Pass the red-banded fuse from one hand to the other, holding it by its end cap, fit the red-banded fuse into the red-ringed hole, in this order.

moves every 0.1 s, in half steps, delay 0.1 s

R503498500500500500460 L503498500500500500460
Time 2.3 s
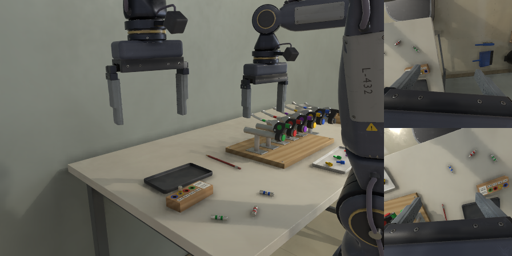C515 R548547447500600500415500447110e623484425 L483533381500600500415500447110e546479333

R502502496500504500460 L504500502503504500460
R499508490500510500460 L508502506506510500460
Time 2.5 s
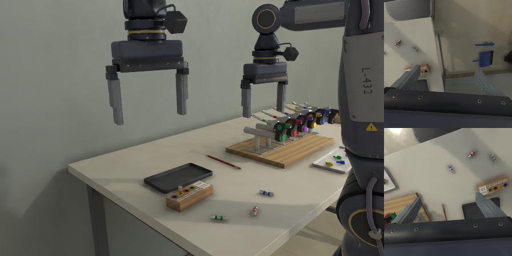C515 R548547447500600500415500447109e623484425 L483533381500600500415500447110e546479334

R497520479500518500460 L516508512513516499500
R493532468500526500460 L523516523518522500500
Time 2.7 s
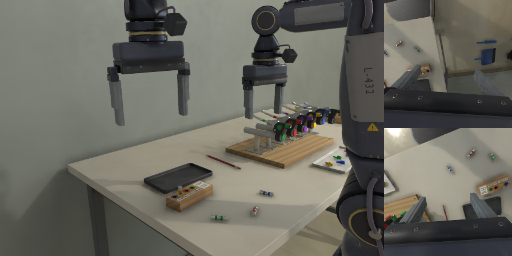C515 R547550445500600500412500453074e622484424 L484534382501600505412503453095e547479332

R490544461500530500460 L528522529521528500460
R487550455501530501472 L532524536520528498460
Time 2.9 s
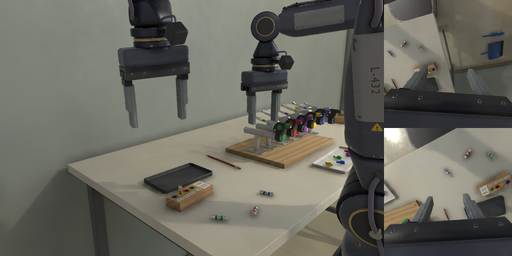C515 R546554441500600500407500463046e621484422 L487537385502599512408506462066e549478331

R486556451501530501500 L536528540520528498464
R486558451499530501500 L537528539521528500500
